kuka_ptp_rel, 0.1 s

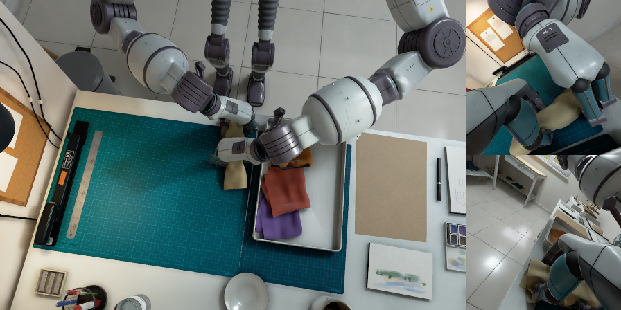R joints 49 24 -42 111 58 -81 -37, 541 37 24, 0 -1 -100, 1 100 -1, 39, tips 22 28 153, 29 87 155, 6 89 155. L joints 79 41 -75 97 84 -55 -39, 657 50 26, 0 3 -100, -8 100 3, 40, tips 22 -28 153, 30 -88 154, 6 -89 154. Torso joints 467. Base. Camera 951 77 1038, -29 -3 -96, -14 99 1

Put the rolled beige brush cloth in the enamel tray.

R: GRIP(36.4)
R: SET_thumb({thumb_x -0.9, thumb_y 0.9, thumb_z 0.1})
L: GRIP(39.7)
